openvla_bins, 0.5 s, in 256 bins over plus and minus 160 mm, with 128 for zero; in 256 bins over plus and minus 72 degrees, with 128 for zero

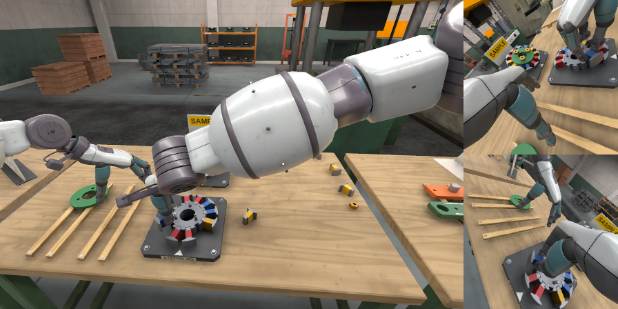R -173 159 564, -1 85 53, -52 -46 72, 0, tips 21 43 153, 24 72 155, 9 55 79. L -330 108 664, 1 85 53, -81 32 -50, 119, tips 21 14 152, 30 -128 154, 5 -130 154. Base. Head 4 32. Camera 520, 0 -85 -53

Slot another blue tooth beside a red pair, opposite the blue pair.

128 137 131 128 125 131 0 128 128 128 128 128 128 128 128 128 128 128 128 128 128 128 255 128 128 128 128 128 128 128 128 128 128 128 128 128 128
